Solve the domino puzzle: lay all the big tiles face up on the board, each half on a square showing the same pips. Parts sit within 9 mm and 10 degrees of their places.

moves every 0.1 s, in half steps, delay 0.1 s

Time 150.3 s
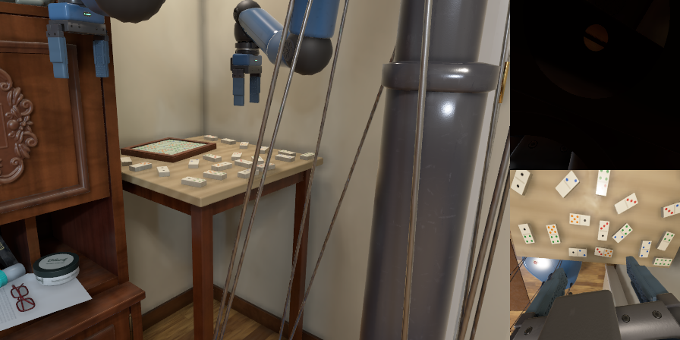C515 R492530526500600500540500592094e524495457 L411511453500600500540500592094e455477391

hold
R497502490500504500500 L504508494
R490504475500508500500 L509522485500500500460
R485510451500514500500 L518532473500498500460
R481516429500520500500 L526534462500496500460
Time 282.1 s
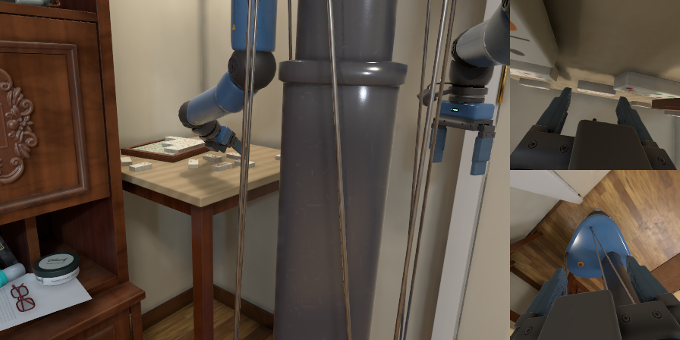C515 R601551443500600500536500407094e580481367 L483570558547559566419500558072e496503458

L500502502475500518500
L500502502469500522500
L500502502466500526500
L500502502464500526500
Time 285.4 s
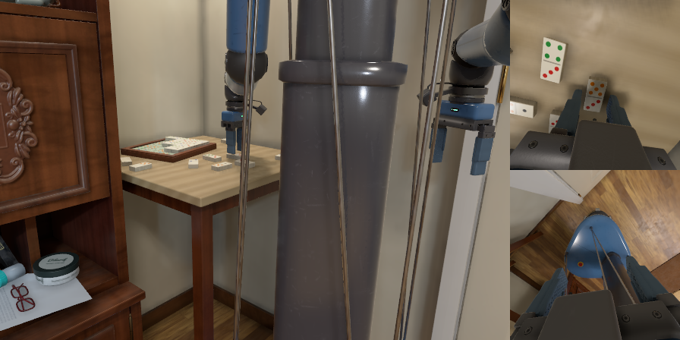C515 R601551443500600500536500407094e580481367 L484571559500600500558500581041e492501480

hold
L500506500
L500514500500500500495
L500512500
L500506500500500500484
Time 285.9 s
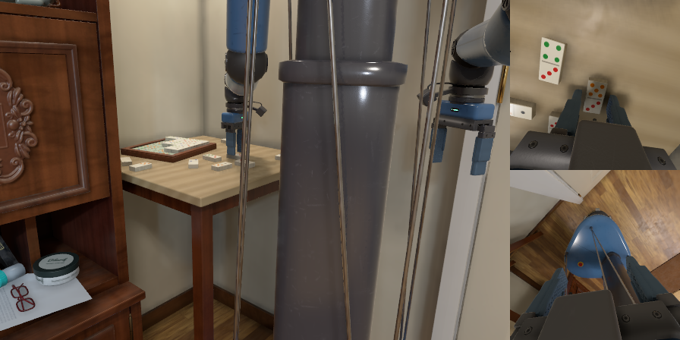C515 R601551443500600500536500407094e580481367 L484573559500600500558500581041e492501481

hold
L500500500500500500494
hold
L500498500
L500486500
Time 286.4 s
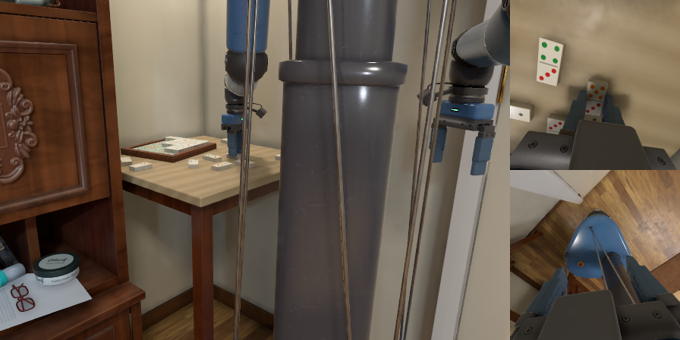C515 R601551443500600500536500407094e580481367 L484574559500600500558500581028e492501481

L496472500500498500500
L482458501500486500500
L464452504500470500500
L440460508500450500500
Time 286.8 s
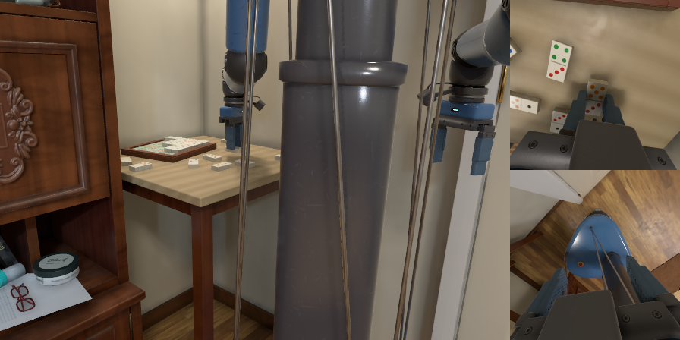C515 R601551443500600500536500407094e580481367 L481567559500600500552500586028e492501480

L419474511500432500500
L399488515500418500500
L385498518500406502500
L381500518500402502500
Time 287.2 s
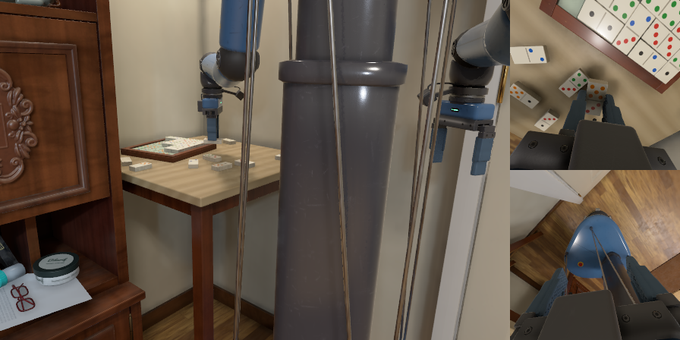C515 R601551443500600500536500407094e580481367 L462562562501600500498500600028e487500485

L383500516500402502500
L387502516500406500500
L393504515500412500500
L413506512500428502500
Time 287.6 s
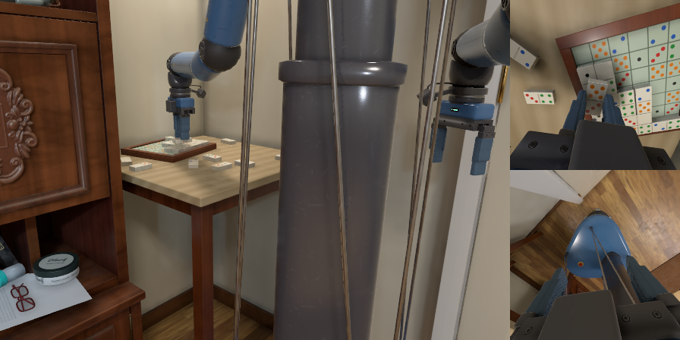C515 R601551443500600500536500407094e580480367 L436563566501600500432500573028e476495495

L438508508500448502500
L466506504500472502500
L488502503500488500500
hold
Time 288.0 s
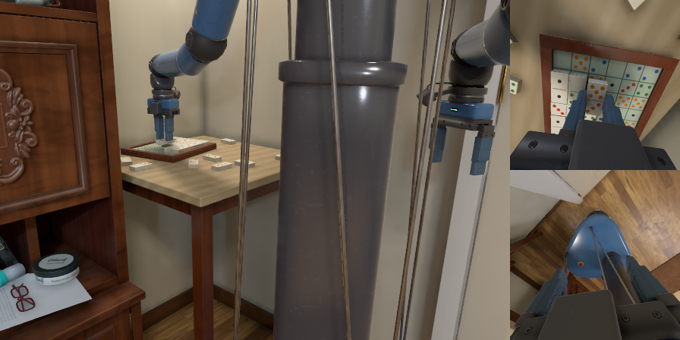C515 R601551443500600500536500407094e580480367 L424564567500600500411500546028e467489502

L500500500
hold
hold
L500504500
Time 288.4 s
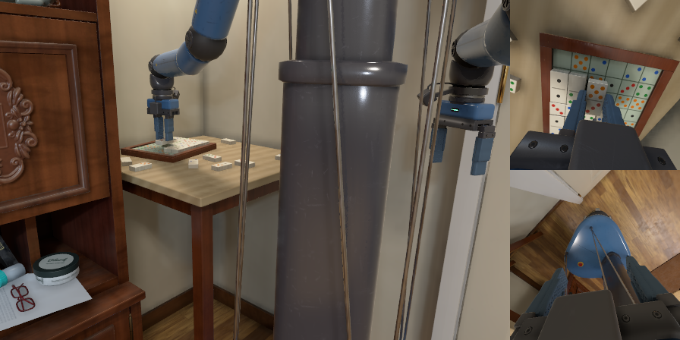C515 R601551443500600500536500407094e580480367 L424564567500600500411500545028e467489502

L502510500
L502514500
L502516500
L502516500
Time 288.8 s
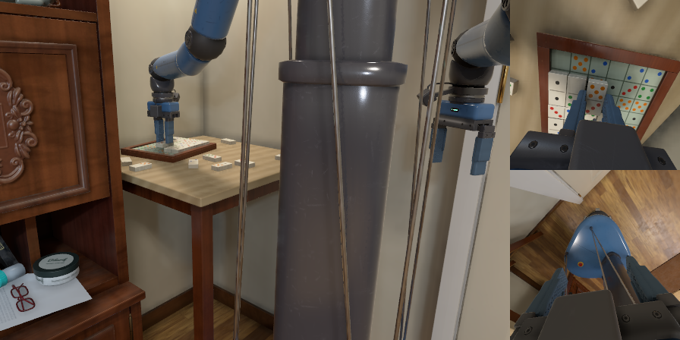C515 R601551443500600500536500407094e580481367 L424567567500600500411500545028e467488503

L502510502
L504504502
L504500502500500502510
L502500502500500502506
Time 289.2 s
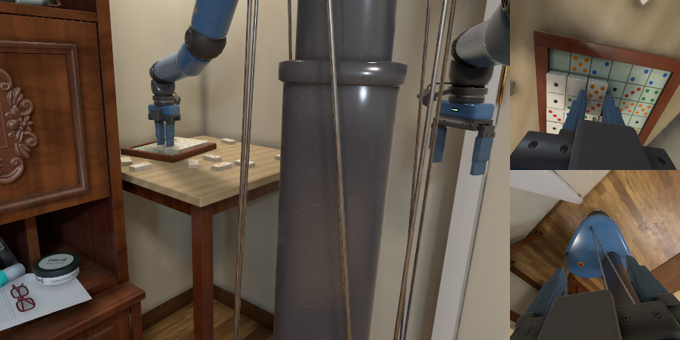C515 R601551443500600500536500407094e580481367 L425569568500600500411500545028e467488503

hold
hold
hold
hold
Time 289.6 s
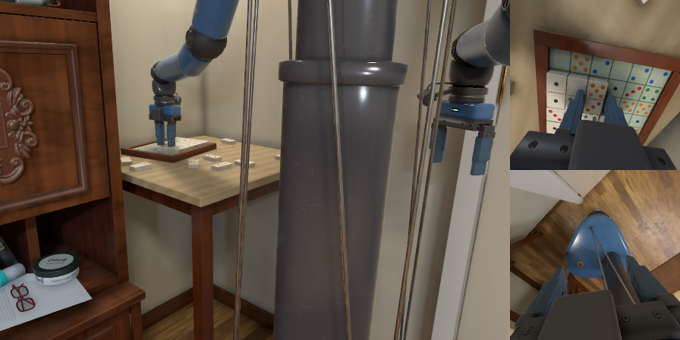C515 R601551443500600500536500407094e580481367 L425569568499600500411500546034e467488503

L500498498
L502490498
L504482498500502500500
L516484493500512500500
